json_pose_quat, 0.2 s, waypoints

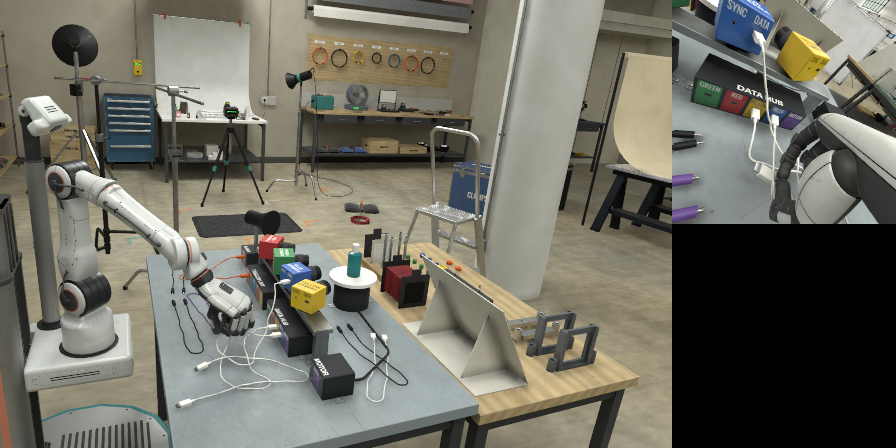R 454 -293 48, 0 0 -100, 90 -45 0, 0, tips 25 53 155, 29 71 156, 9 64 89, -14 61 80, -31 59 72. Base. Camera 190 -1573 836, 38 87 -31, 92 -38 8
{"arm": {"position": [0.454, -0.293, 0.048], "rotation": [0.002, -0.850, -0.526, -0.001], "gripper": 0.000, "thumb": [0.025, 0.053, 0.155], "index": [0.029, 0.071, 0.156], "middle": [0.009, 0.064, 0.089], "ring": [-0.014, 0.061, 0.080], "little": [-0.031, 0.059, 0.072]}, "base": [0.000, 0.000, 0.000]}

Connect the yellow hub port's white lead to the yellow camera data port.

{"arm": {"position": [0.454, -0.295, 0.049], "rotation": [-0.005, -0.850, -0.526, 0.010], "thumb": [0.026, 0.064, 0.150], "index": [0.029, 0.061, 0.150], "ring": [-0.014, 0.062, 0.080], "little": [-0.031, 0.059, 0.073]}}
